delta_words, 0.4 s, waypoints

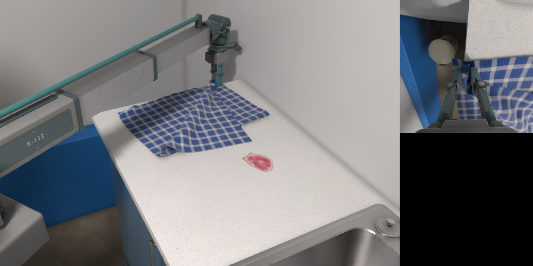R 71 793 1484, 0 100 0, 55 0 -84, 17. Base. Camera 1726, 0 58 82, 100 -1 0

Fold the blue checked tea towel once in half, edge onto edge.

R up 31 near 2 tipaway 0 open 19 B500500500
